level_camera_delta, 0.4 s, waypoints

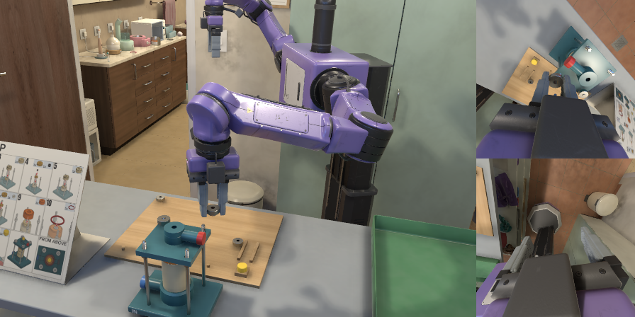R -78 277 1538, 0 100 0, -18 0 98, 94. L -40 444 745, 0 100 1, -97 0 -22, 26. Base. Camera 676, 1 41 91, 100 -3 0

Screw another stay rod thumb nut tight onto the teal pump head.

R500500500500500500500 L454513437499428500490 B500500500
